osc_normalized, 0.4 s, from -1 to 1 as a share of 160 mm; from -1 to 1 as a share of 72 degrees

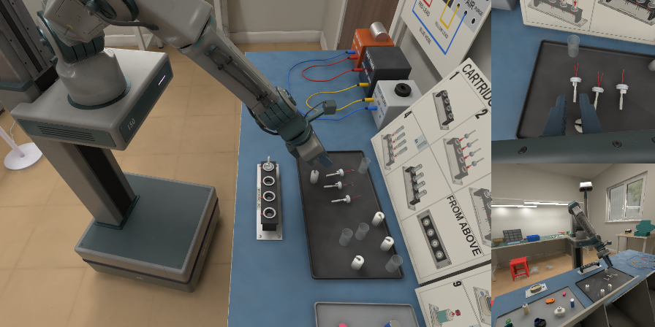R 676 -45 72, 56 20 -80, 43 -90 7, 16. Base. Camera 617 -579 652, -18 63 -76, 97 22 -4

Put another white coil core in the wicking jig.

[0.057, 0.018, -0.044, 0.032, 0.018, -0.060, 0.70, 0.000, 0.000, 0.000]
